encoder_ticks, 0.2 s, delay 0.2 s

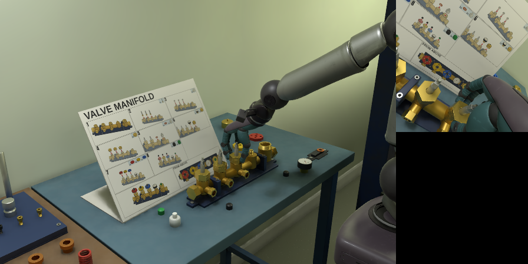R joints -46 9 -37 116 -4 21 16, 501 90 85, -1 1 -100, 100 0 -1, 29, tips 14 25 124, 24 68 125, 6 69 126, -10 42 56, -22 42 51. Torso joints 604. Base. Camera -217 966 632, 65 -65 -38, -71 -70 -1
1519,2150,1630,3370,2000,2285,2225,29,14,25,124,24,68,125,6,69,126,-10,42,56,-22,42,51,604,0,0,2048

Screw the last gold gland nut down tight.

1235,2281,1389,3301,1815,2482,2841,14,18,45,118,23,57,122,5,58,121,-11,43,56,-22,41,51,604,0,0,2048
